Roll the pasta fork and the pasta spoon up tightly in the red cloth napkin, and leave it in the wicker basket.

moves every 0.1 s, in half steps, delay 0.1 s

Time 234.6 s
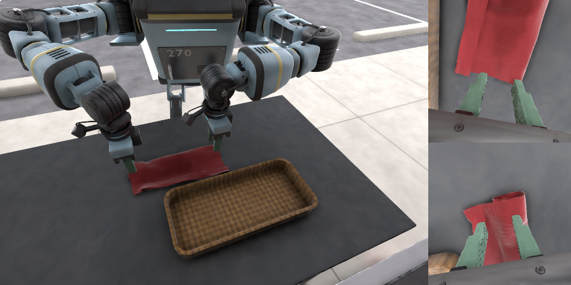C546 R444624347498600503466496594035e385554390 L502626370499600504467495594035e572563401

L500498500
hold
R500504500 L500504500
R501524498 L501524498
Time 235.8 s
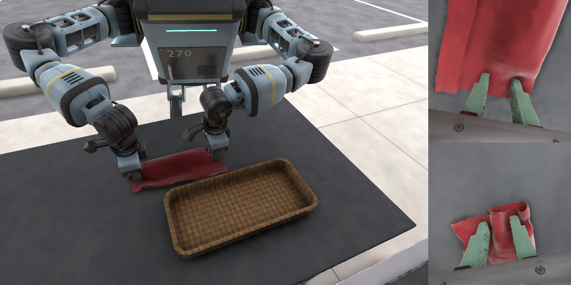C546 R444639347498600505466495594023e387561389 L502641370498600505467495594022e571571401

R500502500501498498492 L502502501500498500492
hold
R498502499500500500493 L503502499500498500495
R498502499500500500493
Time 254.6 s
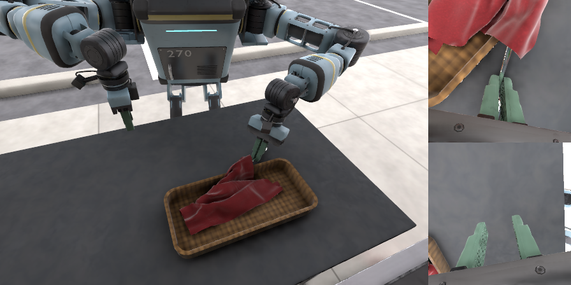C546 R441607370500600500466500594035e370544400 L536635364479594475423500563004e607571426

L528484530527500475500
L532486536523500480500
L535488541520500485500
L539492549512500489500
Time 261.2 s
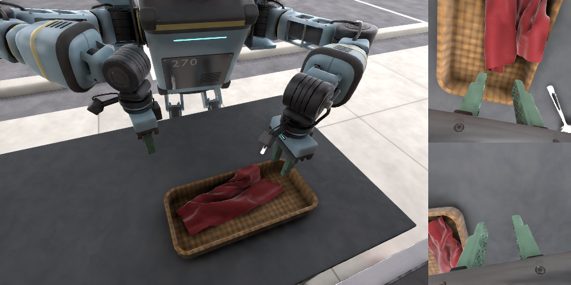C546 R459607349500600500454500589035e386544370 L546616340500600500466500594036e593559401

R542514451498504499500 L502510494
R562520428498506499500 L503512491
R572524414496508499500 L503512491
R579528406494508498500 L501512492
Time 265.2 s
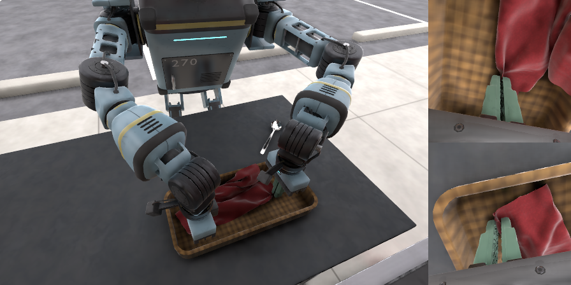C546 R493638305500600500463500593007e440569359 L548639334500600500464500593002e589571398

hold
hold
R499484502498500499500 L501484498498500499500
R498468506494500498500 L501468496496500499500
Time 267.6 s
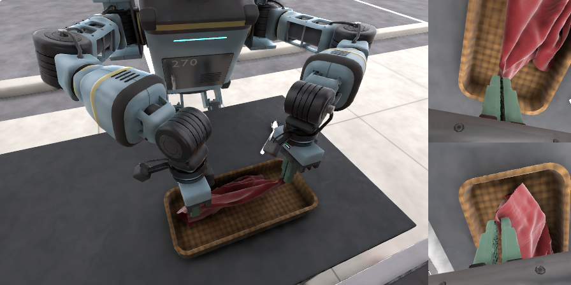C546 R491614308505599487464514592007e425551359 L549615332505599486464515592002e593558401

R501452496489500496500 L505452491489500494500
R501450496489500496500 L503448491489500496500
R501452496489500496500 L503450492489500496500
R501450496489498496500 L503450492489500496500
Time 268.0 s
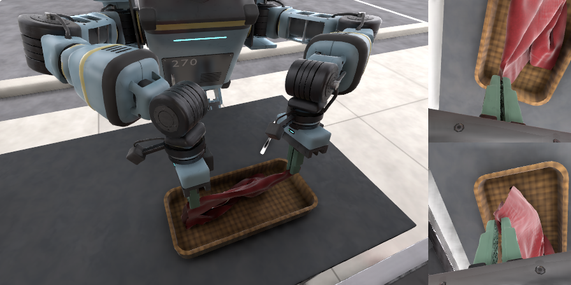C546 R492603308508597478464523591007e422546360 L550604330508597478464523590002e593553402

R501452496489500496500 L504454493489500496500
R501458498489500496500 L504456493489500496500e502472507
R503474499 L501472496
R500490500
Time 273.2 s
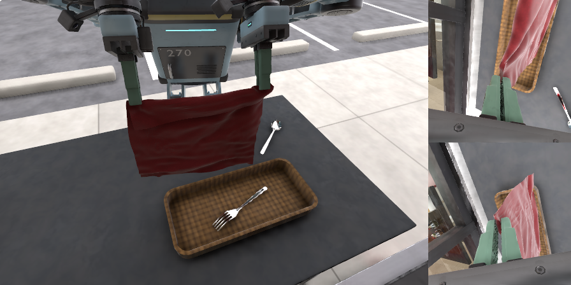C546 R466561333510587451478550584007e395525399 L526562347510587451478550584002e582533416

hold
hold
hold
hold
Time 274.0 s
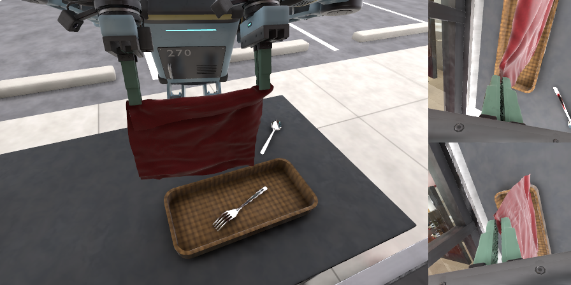C546 R466561333510587451478550584007e395525399 L526562347510587451478550584002e582533416

R465504493513488494500 L460504512513488494500
R453510491513488498500 L449506515513488498500
R456512492511492504500 L451510515511492504500
R468522496509494505500 L461520515509494505500
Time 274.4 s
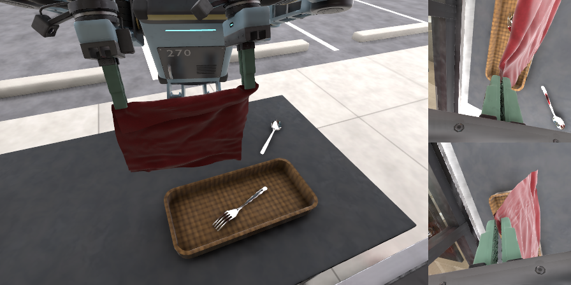C546 R458562332515590459473544586007e390528399 L518563349515590459473544586002e574531412

R474530496507496504500 L467532510507496504500
R477538494505498504500 L472540508505496504500
R480536496505498504500 L477538507505498504500
R490522499 L488524504e499506497
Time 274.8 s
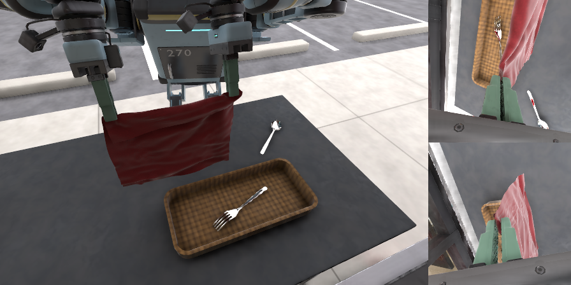C546 R452570330513593465469538587007e386532398 L511571351513592464469538587002e569534409

hold
L500500500
L500500500
hold
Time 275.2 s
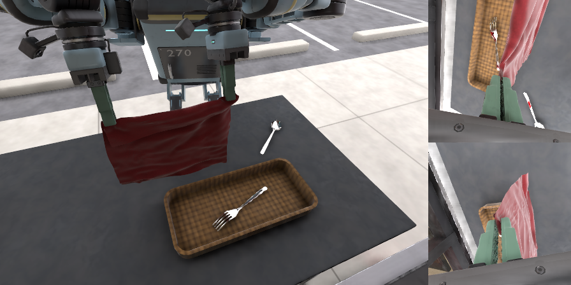C546 R452571331513593465469537587007e386533398 L510572352513593465469538587002e569534409

hold
hold
hold
hold
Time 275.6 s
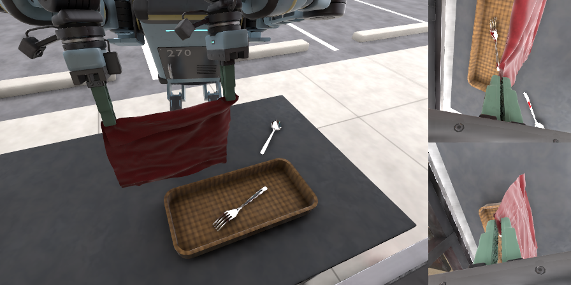C546 R452571330513593465469537587007e386533398 L510572352513593465469538587002e569534409

hold
hold
hold
hold
hold
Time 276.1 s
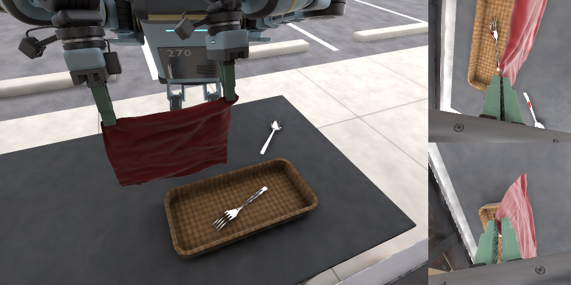C546 R452571330513593465469537587007e386533398 L510572352513593465469538587002e569534409

R497526508 L496524511
R494550517 L492548523
R489562526 L487560532502500501500
R487556534502500501500 L485556539504500501500
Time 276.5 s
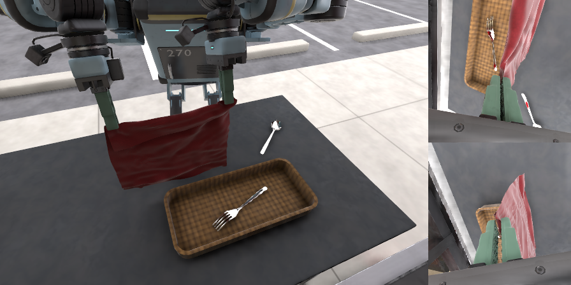C546 R451578333513593465469537587007e382536398 L509579355513593465469538587002e571538408

R484554541504500501500e469512511 L482552547504500501500e507514498
R484550547504500501500e466512514 L482548553506500502500
R483548551504500501500e466514514 L482546555506500502500
R481546553506498502500e468512515 L480546554506500502500
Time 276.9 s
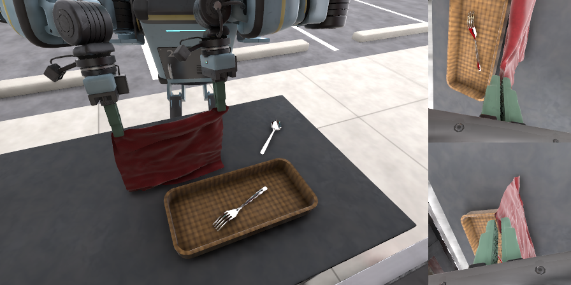C546 R448589342512593467468535588007e375539401 L505590365512594467468535588002e572541407

R481546553506498502500 L480548554506500502500
R481546553506500502500 L481548553506500502500
R481550551508500503500 L481550551506500502500
R482550549508500503500 L481552551508500503500
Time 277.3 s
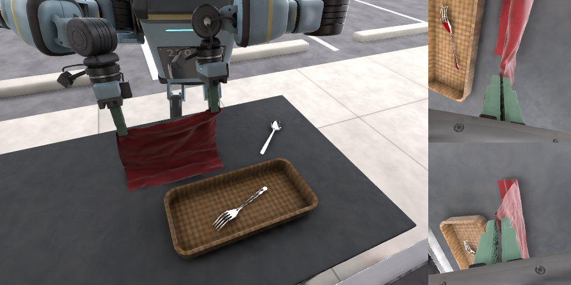C546 R444598352511595470468532589007e370541403 L502598375511595470468532589002e571544406

R482550547508500503500 L482554549508500503500
R484550547508500503500 L482556547508500503500
R484552547508500503500 L483556545508500503500
R483554545508500503500e485518508 L486554544508500503500e489526490
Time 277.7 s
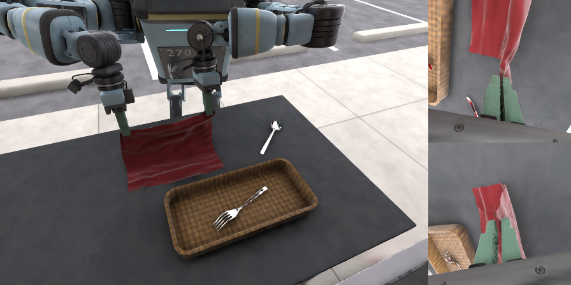C546 R440609362509596475467527590007e365546405 L498610386509596475467526591002e569550404

R484552541508500503500e487514506 L486554544508500503500e486524491
R484552541508500503500e492518504 L486552542506500502500
R487552538508500503500e491518503 L485552539506500502500
R488550536508500503500 L486550535508500503500
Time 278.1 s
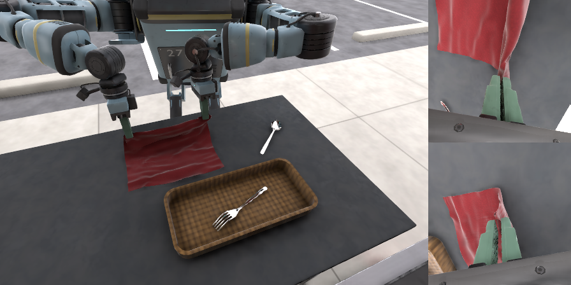C546 R437622372507598480467521592007e362551407 L494623396507598480467521592002e565558401

R487548532508500503500 L489550534508500503500
R490548530506500502500 L489548532505500504500
R491548528506500502500 L487546532505500504500
R491542527 L489542528506500502500
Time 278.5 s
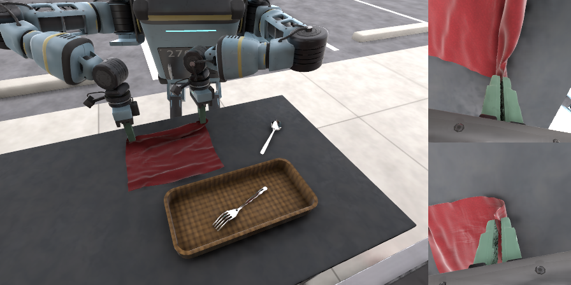C546 R435631378505599485466516593007e361555407 L492632403506599484466517593002e564564400

R494524517504500501500 L494526517
R496508505502500501500 L498508506
hold
L500500500
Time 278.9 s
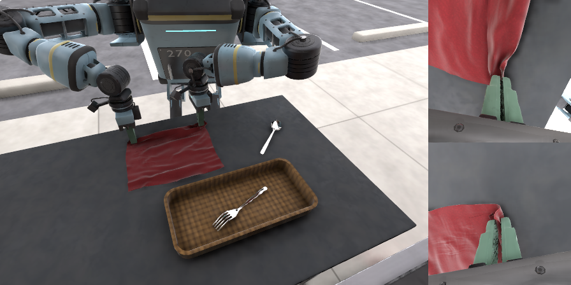C546 R433637381505599487466514593007e360558407 L490638407505599487466514593002e562568400

R500500500500500500511 L500500500500500500516
hold
hold
hold
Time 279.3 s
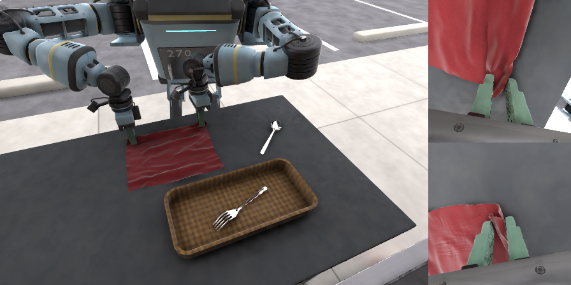C546 R433637381505599487466514593018e360558407 L490638407505599487466514593018e562568400

R500496500500500500503 L500498500500500500503
R501474498 L500480500
R504452493502500501505e504472501 L501460498502500501504e501490503
R513450481508500503500 L499452489506500502500e509466503
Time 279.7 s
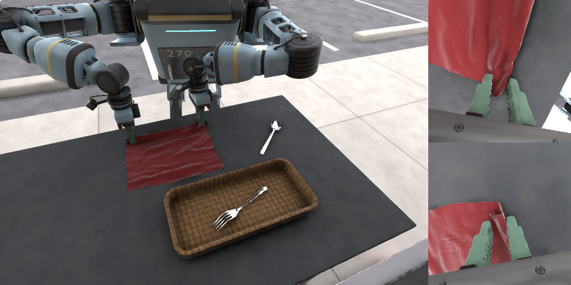C546 R433633381505599487466514593026e360557408 L490635407505599487466514593025e562567400

R521462467513500506504 L501458479511500504505
R526474460516500508500 L500468468517500506500
R528484461517500506500 L498478468518500508500
R519492475 L499488479513500506500
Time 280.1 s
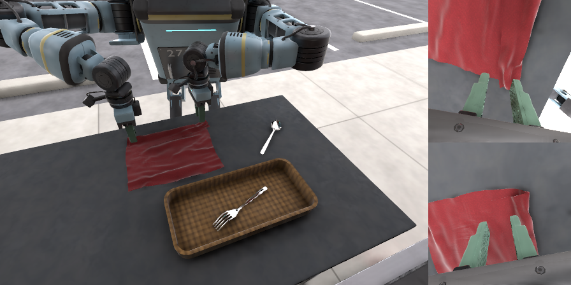C546 R438625374501600497466503594030e366551403 L490627402502600496466504594030e565562401

hold
R497498501500500500500
hold
R500500500
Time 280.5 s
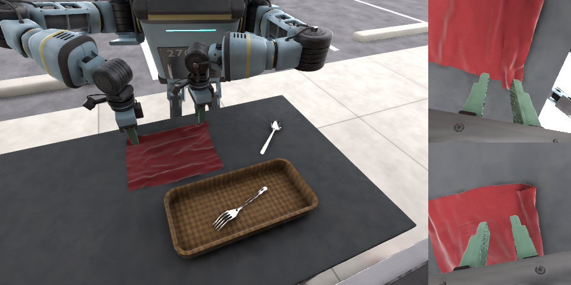C546 R439625373500600500466500594030e370551400 L490626400500600500466500594030e567563401

hold
hold
R494522513 L501522515
R486544523 L501544528500500500497
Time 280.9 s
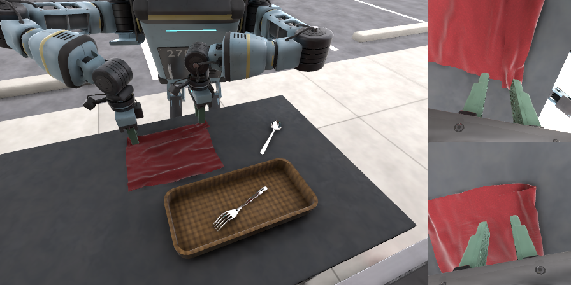C546 R439626373500600500466500594030e370552401 L490628401500600500466500594030e567564401

R484554524 L503554530
R487552521 L502552526
R494546513e501516498 L501548517
R496536505 L499538508
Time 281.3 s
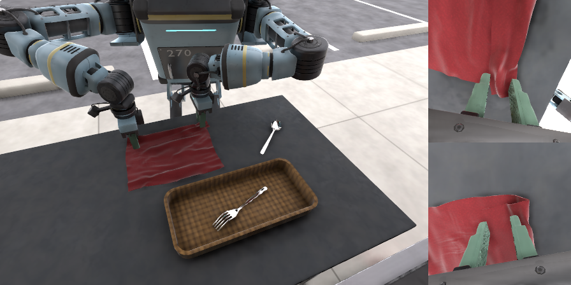C546 R436637378500600500466500594030e368557401 L491639407500600500466500594027e566571401

R499520502 L499520502
L500506500
R499504502502500501500
hold
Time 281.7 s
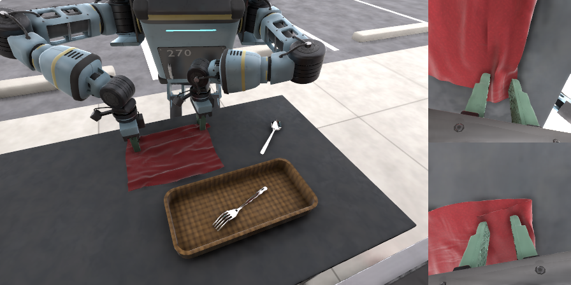C546 R436639378500600500466500594030e368557401 L490641407500600500466500594027e566572401

hold
R500504500500500500490 L500504500498500499490
R500504500500498500490 L500504500498500499490
R499504502502498501490 L500504500500500500490
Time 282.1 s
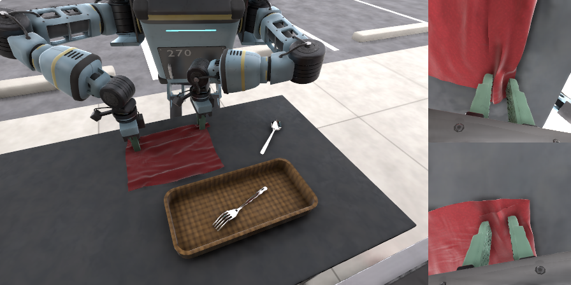C546 R436639378500600500466500594020e368557401 L490641407500600500466500594017e566572401

R499504502504498501490 L501504498502498501500
L501504498504498501497
R498504499502498501496
L501504498500498500497
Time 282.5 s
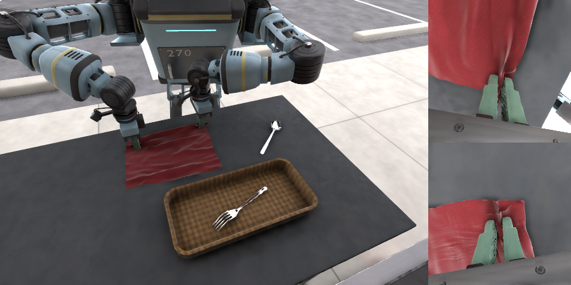C546 R436639378500600501464499593007e368558401 L490641407499600501465499594007e566572402

hold
R499504502498500499500 L502504501499498497500
L502504501497498497500
R498500499500498500500 L501502498498498499500
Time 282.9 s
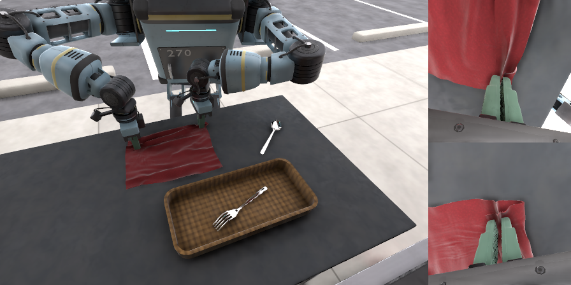C546 R436639378500600500464500593007e368558401 L490641407500600500464500593002e566572401

R498498499 L501498498
L500498500502500501500
hold
L500500500
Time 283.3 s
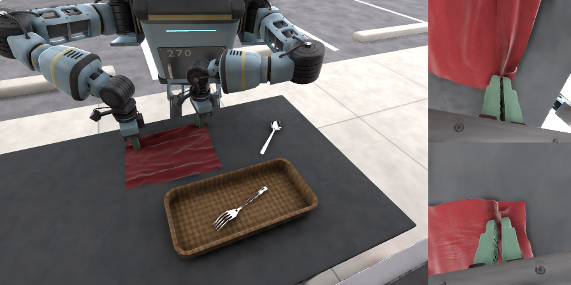C546 R436639378500600500463500593007e368557401 L490640407500600500463500593002e566572401

hold
R499498502
R497490508502500501500 L499494504
R495480515 L497488508502500501500
R493474521504500501500 L497484509e503486499
R493472521 L497484508504500501500e498486499
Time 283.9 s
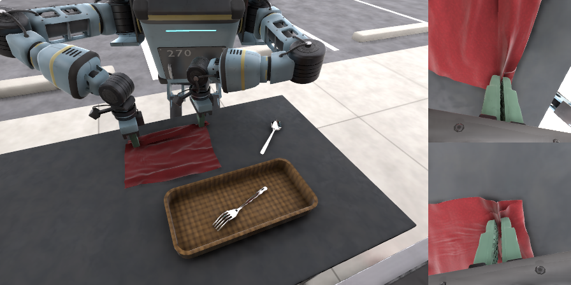C546 R435637379500600501463499593007e367557402 L490639408500600501463499593002e566572401

R494474519 L497484508
R494476517502500501500 L497486508
R496484511 L498492506502500501500
hold
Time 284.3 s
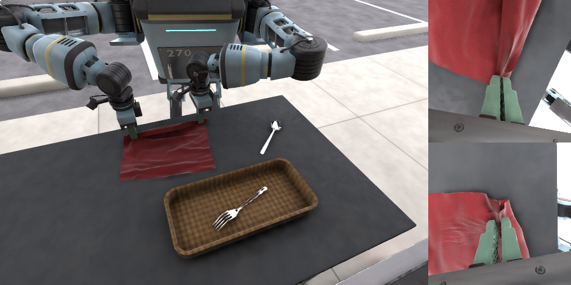C546 R434631384499600502463497593007e364554404 L490636409499600503463497593002e566569401

R499500502502500501500 L500500500
hold
hold
hold
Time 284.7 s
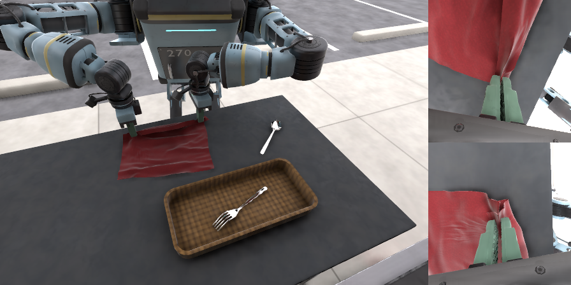C546 R434631384499600503463496593007e364554404 L490635410499600503463496593002e566569401

R500512500498500499500 L498506506502500501500
R499524502 L496510513504500501500
R499528504498500499500 L494512517506500502500
R499526502496500499500 L492512516506500502500
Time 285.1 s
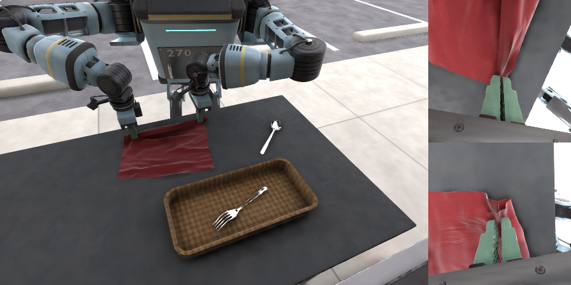C546 R434634385499600502463497593007e364556404 L489637412498600506463494593002e566571401

R499526502 L492512516506500502500
R499526502496500499511e501504498 L494512517506500502510
R499516502e503502499
R500504500500498500525 L499502504502500501512
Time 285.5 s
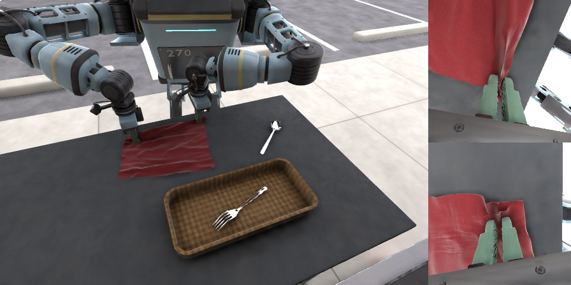C546 R434639385500600500463500593016e364557404 L488639415497600509463490593012e565573401

hold
R501498498 L500496500
R500480500 L501474498
R501460498 L503450492500500500503
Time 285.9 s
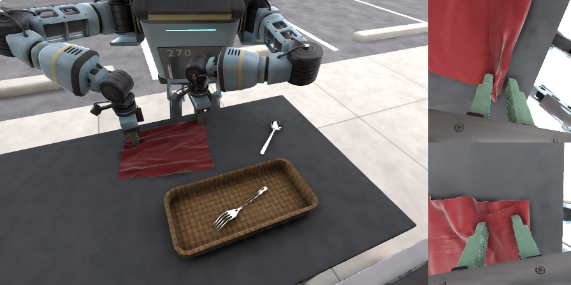C546 R434639385500600501463499593034e364557404 L488638415497599510463490592020e565573401

R502450486 L507446466498500499500
R506452468 L515456435496502499504
R513466441500502500500 L521474406494502498500e522474505
R519482418e538488475 L526490389494502498503e515482505
